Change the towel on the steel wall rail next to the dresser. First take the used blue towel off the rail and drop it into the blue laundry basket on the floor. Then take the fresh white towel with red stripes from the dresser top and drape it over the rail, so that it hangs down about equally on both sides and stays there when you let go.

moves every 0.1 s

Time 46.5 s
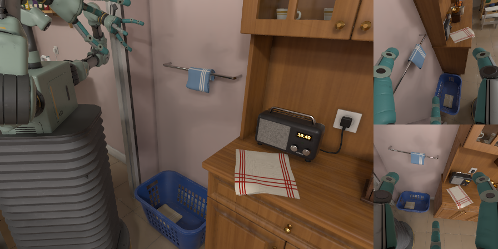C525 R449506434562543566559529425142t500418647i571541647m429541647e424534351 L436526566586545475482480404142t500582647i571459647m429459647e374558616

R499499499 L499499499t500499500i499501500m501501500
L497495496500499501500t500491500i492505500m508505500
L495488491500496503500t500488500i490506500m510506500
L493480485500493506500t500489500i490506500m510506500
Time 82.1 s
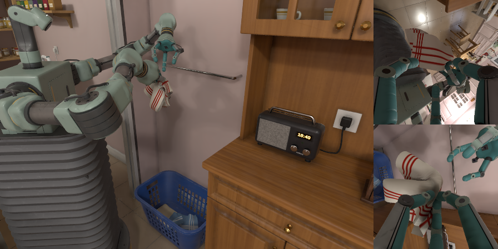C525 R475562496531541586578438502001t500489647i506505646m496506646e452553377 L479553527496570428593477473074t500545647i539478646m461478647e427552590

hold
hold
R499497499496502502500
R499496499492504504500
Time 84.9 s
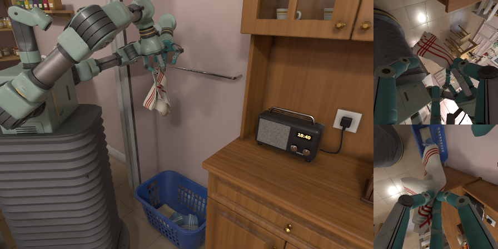C525 R476557495521596515597478505001t500489647i506505646m496505646e442510419 L479553527496570428593477473074t500545647i539478646m461478647e427552590

hold
hold
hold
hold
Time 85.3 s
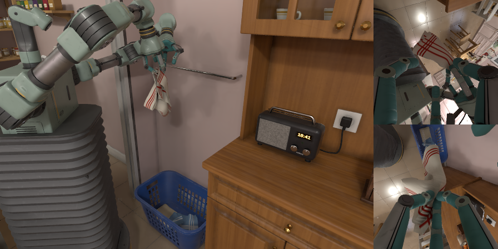C525 R476557495521596515597478505001t500489647i506505646m496505646e442510419 L479553527496570428593477473074t500545647i539478646m461478647e427552590

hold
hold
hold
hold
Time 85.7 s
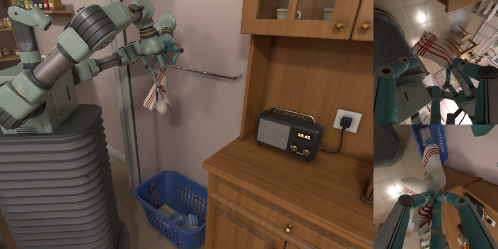C525 R476557495521596515597478505001t500489647i506505646m496505646e442510419 L479553527496570428593477473074t500545647i539478646m461478647e427552590

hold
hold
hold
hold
L496500496500497495500
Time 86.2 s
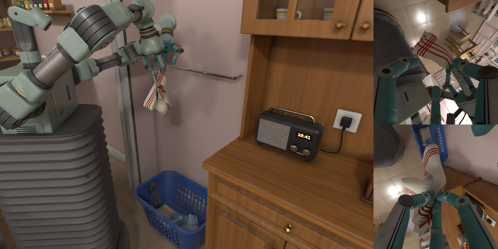C525 R476557495521596515597478505001t500489647i506505646m496505646e442510419 L479553527496570428593477473074t500545647i539478646m461478647e427552590

L492502493500495490500
L488505489499492485500
L485506487498490482500
L483506485498489480500
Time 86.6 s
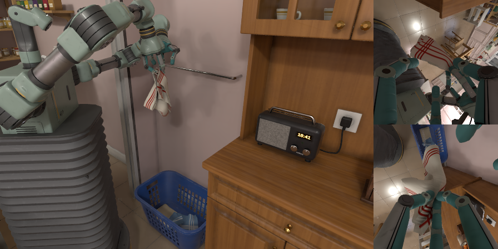C525 R476557495521596515597478505001t500489647i506505646m496505646e442510419 L477555525511569428591464480074t500545647i539478646m461478647e423557595

L483506484498488479500e479528519
L483506484498488479500e481527517
L485507483498489479500
L488509482498490481500
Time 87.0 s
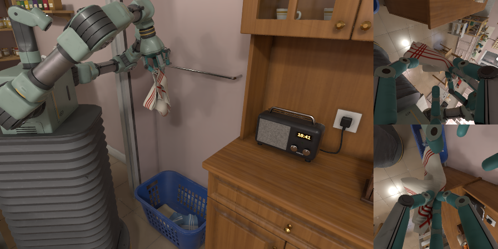C525 R476557495521596515597478505001t500489647i506505646m496505646e442510419 L472557520536562430582443492074t500545647i539478646m461478647e416566601

L493510480498492484500
L498511479498494488500
L503511479
L507512480499499496500
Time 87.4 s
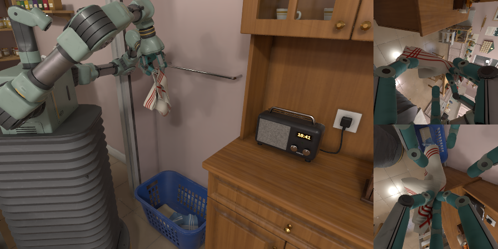C525 R476557495521596515597478505001t500489647i506505646m496505646e442510419 L472560514551554433572431500074t500545647i539478646m461478647e414571602

L510512482
L511512483500500499500
L511511483
L510511484
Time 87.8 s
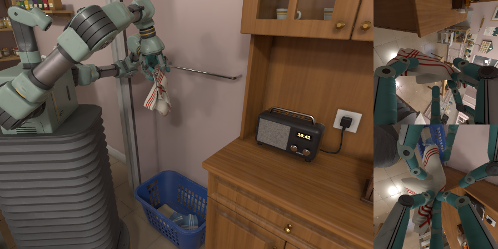C525 R476557495521596515597478505001t500489647i506505646m496505646e442510419 L475565509552553432571430500074t500545647i539478646m461478647e418574598

L509509485
L506506489
hold
hold
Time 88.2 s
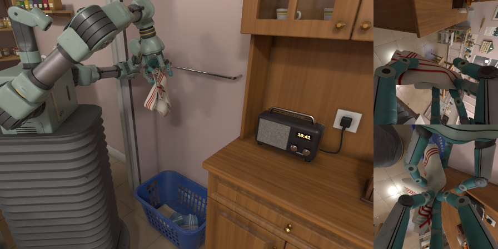C525 R476557495521596515597478505001t500489647i506505646m496505646e442510419 L478568505552553432572430500074t500545647i539478646m461478647e421575596

Lt500496500i497502500m504502500
Lt500495500i496502500
Lt500495500m504502500
Lt500495500i496502500m504502500
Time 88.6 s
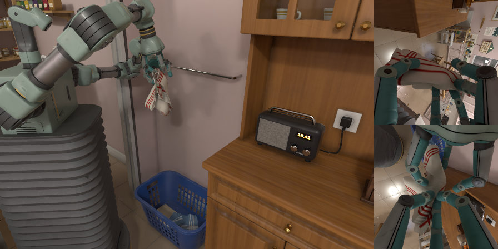C525 R476557495521596515597478505001t500489647i506505646m496505646e442510419 L478568505552553433571430500066t500541647i536479646m464479647e421575596

Lt500495500i496502500m504503500
Lt500495500i496502500m504503500
Lt500495500i496502500m505503500
Lt500495500i496503500m505502500
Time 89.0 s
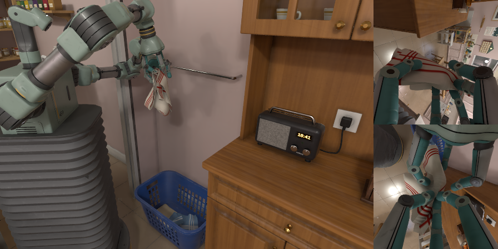C525 R476557495521596515597478505001t500489647i506505646m496505646e442510419 L478568505552553433571430500056t500535647i532481646m468482647e421575596

Lt500495500i496503500m505502500
Lt500495500i496502500m505502500
Lt500495500i496502500m504503500
Lt500495500i496502500m504503500
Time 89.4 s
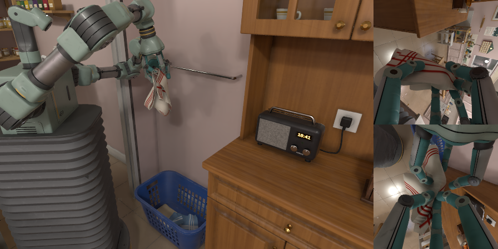C525 R476557495521596515597478505001t500489647i506505646m496505646e442510419 L478568505552553433571430500045t500529647i527484646m474485647e421575596

Lt500495500i496502500m504503500
Lt500495500i496502500m505503500
Lt500495500i496502500m505502500
Lt500495500i496502500m505503500
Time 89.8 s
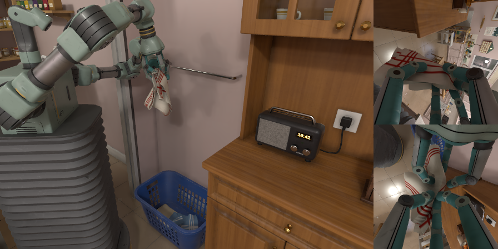C525 R476557495521596515597478505001t500489647i506505646m496505646e442510419 L478568505552553433571430500033t500523647i523487646m479488647e421575596

Lt500495500i496502500m505503500
Lt500495500i496502500m505503500
Lt500495500i496503500m505503500
Lt500495500i496503500m505503500
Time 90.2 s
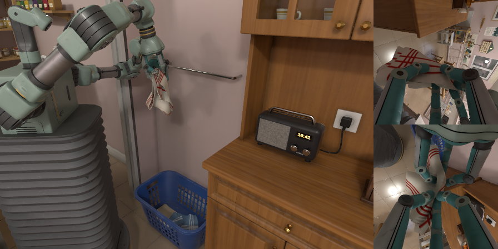C525 R476557495521596515597478505001t500489647i506505646m496505646e442510419 L478568505552553433571430500022t500517647i519489646m484491647e421575596

Lt500495500i496503500m505503500
Lt500495500i496502500m506503499
Lt500495500i496502500m506503499
Lt500495500i495502500m506503499
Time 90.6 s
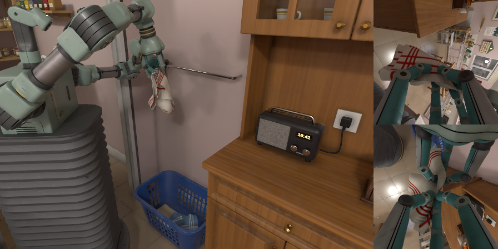C525 R476557495522596515597478505001t500489647i506505646m496505646e442510419 L478568505552553433571430500014t500512647i516491647m487493647e421575596

Lt500494500i495503500m506504499
Lt500494499i494503499m502502498
Lt500493499i493503499m502502498
Lt500493499i493503499
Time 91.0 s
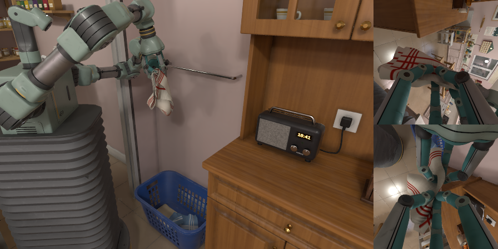C525 R476557495522596515597477505001t500489647i506505646m496505646e442510419 L478568505552553432571430500009t500508648i513494648m488492648e421575596

Lt500493499i494502499
Li494503499
Li493503499
hold
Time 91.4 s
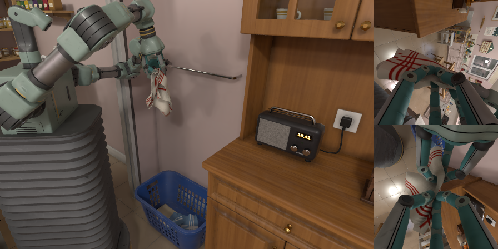C525 R476557495522596515597478505001t500489647i506505646m496505646e442510419 L478568505552553433571430500004t500504648i508496648m487490648e421575596

Li492503498
Lt500493496i491504495m508507495
Lt500484491i481510487m519513489
Lt500477485i472515477m527518480
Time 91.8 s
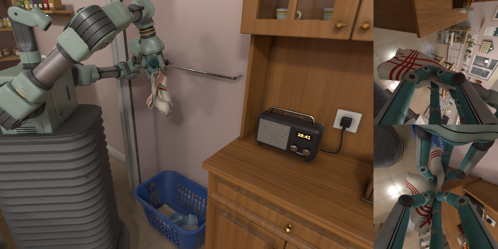C525 R476557495522596515597477505001t500489647i506505646m496506646e442510419 L478568505552553433571430500003t500503648i508496649m487490648e421575596

Lt500475484i470517475m529520478
Lt500476484
hold
Lm528520478
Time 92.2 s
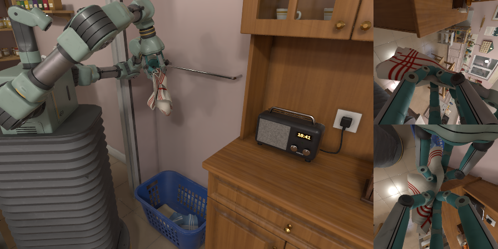C525 R476557495522596515597477505001t500489647i506505646m496506646e442510419 L478568505552553432571430500002t500502647i508496648m488490648e421575596

hold
hold
hold
hold
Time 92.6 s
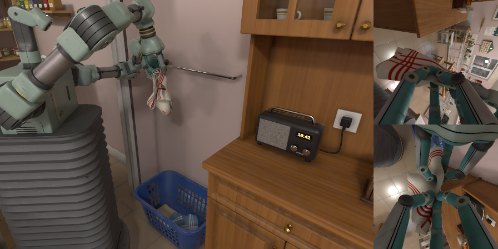C525 R476557495522596515597477505001t500489647i506505646m496506646e442510419 L478568505552553432571430500002t500502647i508496648m488490648e421575596

hold
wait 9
Rt500518489i481488485m519485484
Rt500506495i493495494m506493493
Rt500493499i508503500m490502499
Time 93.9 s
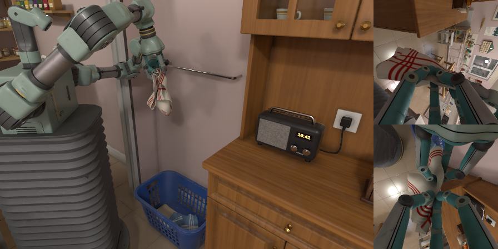C525 R476557495522596515597477505002t500488647i506505646m496506646e442510419 L478568505552553432571430500002t500502647i508496648m488490648e421575596

Rt500489500i513507501m484505500
Rt500489500i515507501m483507501
Rt500491500i513506501
Rt500497500i506503501m496502501
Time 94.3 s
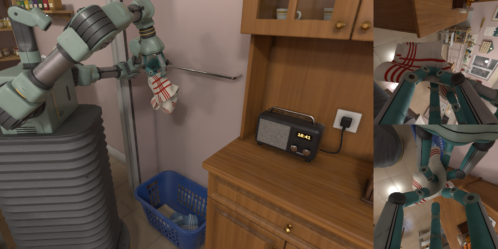C525 R476557495521596515597478505030t500477646i520511646m480511646e442510419 L478568505552553433571430500001t500502647i507495648m489490648e421575596

Rt500501500i501500500
R498495497i498499500
R495488494
R493479490
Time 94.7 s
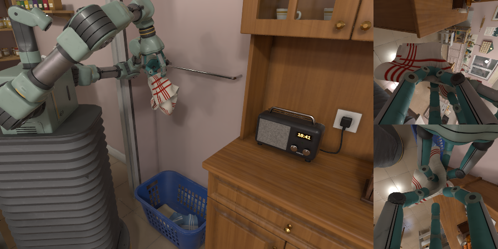C525 R476556495521597515597478505031t500477646i521512646m480511647e442509419 L478568505552553433571430500001t500502647i507495648m489490648e421575596

R490471487
R488468483500501500500
R487470478
R487476470501503500500 L499497502502499500500
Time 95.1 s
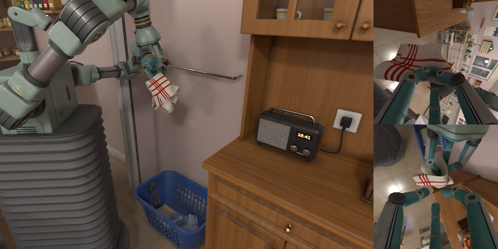C525 R473547490522596515597477504030t500478646i520511646m480511647e438504415 L478568505552553433571430500001t500502647i507495648m489490648e421575596

R487484461502503500500 L500495507504498501500
R487492454503505500500 L502492515507497501500
R487497450503505500500 L503488523511496502500
R487500449503506500500 L504485531514495502500
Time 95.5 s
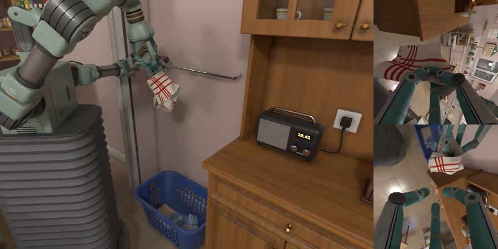C525 R469543477523596517597477500030t500478646i520511646m480511647e435503402 L479566509553557437572431498001t500502647i507495648m489490648e420571597

R487502450503506500500 L504482538517493503500
R487502450503506499500 L505480543519492503500
R487502450503505499500 L506478545521492503500
R487501449503505500500 L506478545522492503500
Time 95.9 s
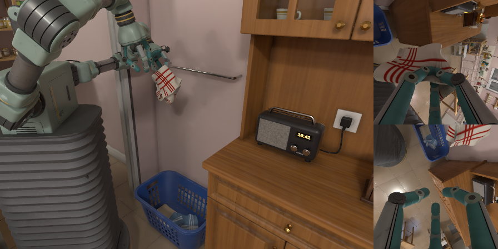C525 R466544463524595518597477493030t500478646i520511646m480511647e431506385 L481562521555568452575434491001t500502647i507495648m489490648e418559599

R487502450503505500500 L507478546522492503500
R488502454503505500500 L507479546521491503500
R490501462503504500500 L507479547521491503500
R493500474502503500500 L506479546521491503500
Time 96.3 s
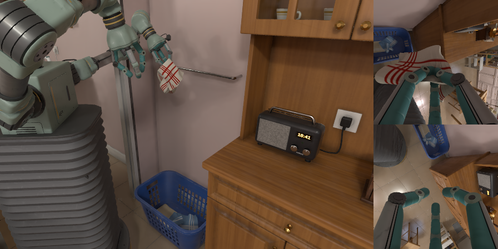C525 R462545446526594521596477486030t500478646i520511646m480511647e425510370 L484555539555580478578441482001t500502647i507495648m489490648e415546598

R495499486 L506479547522492503500
L507480547522492504500
L507480547522492504500
L507480546521491503500
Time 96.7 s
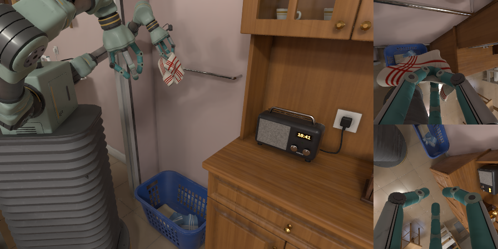C525 R461545443526594521596477485030t500478646i520511646m480511647e423511367 L486549555553585502583449476001t500502647i507495648m489490648e412535596

L506480545521491503500
L506481542520492502500
L505483537518493502500
L504486531515494502500
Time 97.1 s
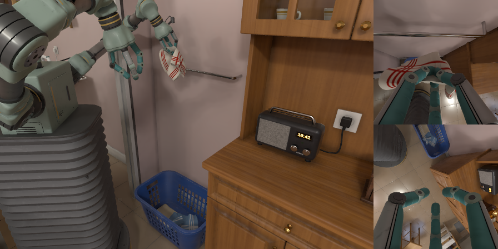C525 R461545443526594521596477485030t500478646i520511646m480511647e423511367 L489543570549583526586458473001t500502647i507495648m489490648e410526593

L503489524511496502500
L502492516508497501500
L500495509
hold
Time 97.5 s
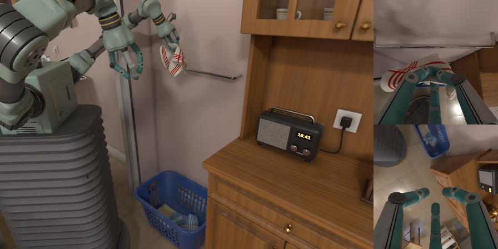C525 R461545443526594521596477485030t500478646i520511646m480511647e423511367 L490541577546581536588462472001t500502647i507495648m489490648e410523591

hold
hold
hold
hold
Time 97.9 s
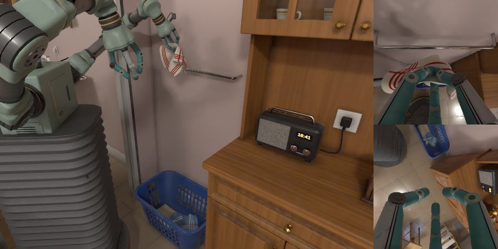C525 R461545443526594521596477485030t500478646i520511646m480511647e423511367 L490540577546581537588462472001t500502647i507495648m489490648e410523591

hold
hold
hold
hold
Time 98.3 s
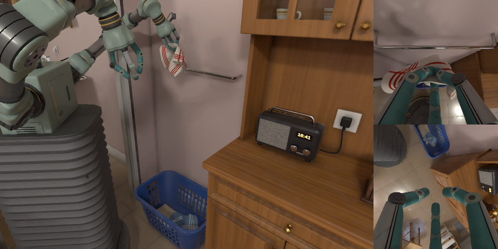C525 R461545443526594521596477485030t500478646i520511646m480511647e423511367 L490541577546581537588462472001t500502647i507495648m489490648e410523591

hold
hold
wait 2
L500498500499500500500
L504497504496499501500
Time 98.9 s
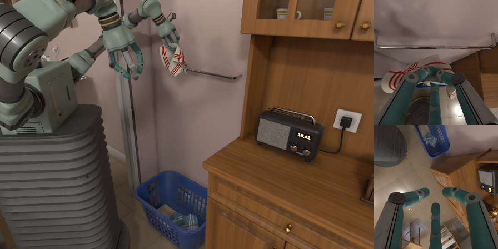C525 R461545443526594521596477485030t500478646i520511646m480511647e423511367 L490540577546581536588462473001t500502647i507495648m489490648e410523591

L508495510492498501500
L513494516487498502500
L516493520484497502500
L518492522483497503500
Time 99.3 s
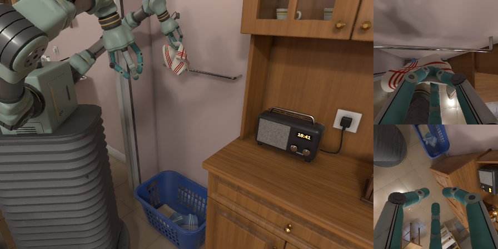C525 R461545443526594521596477485030t500478646i520511646m480511647e423511367 L494539582543586526590461481001t500502647i507495648m489490648e412523590

L519492522483497503500
L516492520484497503500
L513494516487497502500
L508495510491498501500
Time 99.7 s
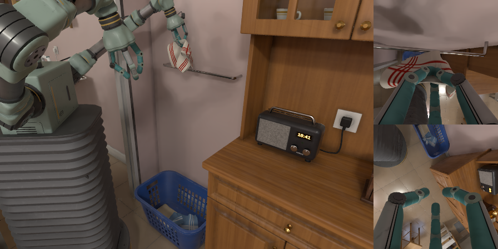C525 R461545443526594521596477485030t500478646i520511646m480511647e423511367 L500538588539591512592462490001t500502647i507495648m489490648e417522585

L503497505
hold
hold
hold
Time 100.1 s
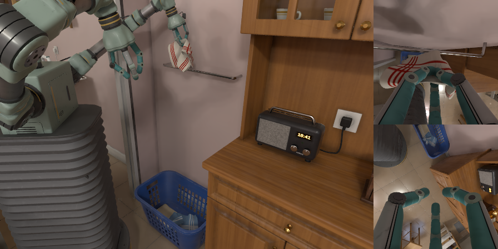C525 R461545443526594521596477485030t500478646i520511646m480511647e423511367 L500537589539592509592462492001t500502647i507495648m489490648e418522584

hold
hold
hold
hold
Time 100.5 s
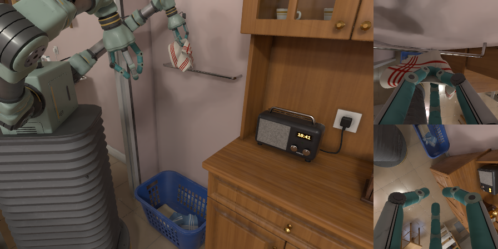C525 R461545443526594521596477485030t500478646i520511646m480511647e423511367 L501537589539592509592461492001t500502647i507495648m489490648e418522584

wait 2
L498499499501500500500
L499503499505504502500
L499507499509507504500
L499512498513511506500
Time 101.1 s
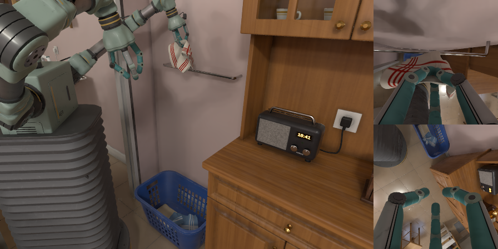C525 R461545443526594521596477485030t500478646i520511646m480511647e423511367 L501539589537592513592464485001t500502647i507495648m489490648e418522584

L499514498516513507500
L499515498517514507500
L499515499517514507500
L500516500517513507500
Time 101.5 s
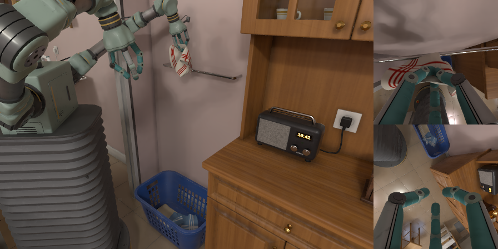C525 R461545443526594521596477485030t500478646i520511646m480511647e423511367 L501544589533591525591476466001t500502647i507495648m488490648e419522584

L501516501516512506500
L504513505513509503500
L508510509509505499500
L510507513504501495500
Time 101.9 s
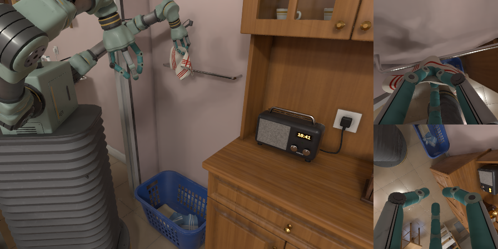C525 R461545443526594521596477485030t500478646i520511646m480511647e423511367 L503549592533588534588485455001t500502647i507495648m488490648e419524584

L512505515500497492500
L511504515495494488500
L511502514492492485500
L510502512489491484500
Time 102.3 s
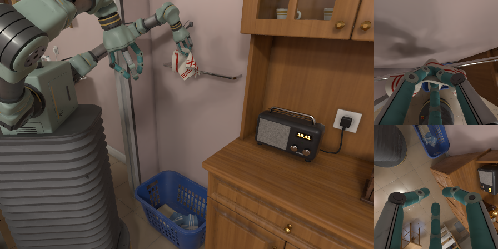C525 R461545443526594521596477485030t500478646i520511646m480511647e423511367 L507550596542585532588471461001t500502647i507495648m489490648e419528588

L509500510488491483500
L508501509487491483500
L507500508487491483500
L507500507487491484500
